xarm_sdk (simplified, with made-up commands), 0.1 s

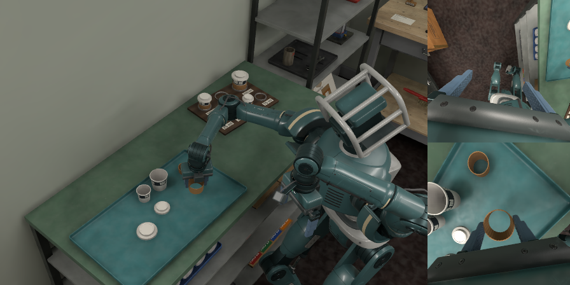R 436 -331 84, -5 -21 -98, -97 25 0, 60. L 378 176 428, 0 0 -100, 0 -100 0, 110. Base. Camera 952 791 1422, -34 -65 -67, -90 44 2
right.set_servo_cartesian([435.9, -331.4, 84.2, -179.9, -12.5, -104.5])
right.set_gripper_position(465)
left.set_servo_cartesian([377.8, 175.9, 428.0, 180.0, 0.0, 0.0])
left.set_gripper_position(850)
base.move(0.0, 0.0, 0.0)

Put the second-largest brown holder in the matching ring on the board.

right.set_servo_cartesian([434.9, -332.0, 85.3, -179.9, -12.4, -104.6])
right.set_gripper_position(462)
left.set_servo_cartesian([377.5, 175.8, 428.2, 180.0, -0.1, 0.0])
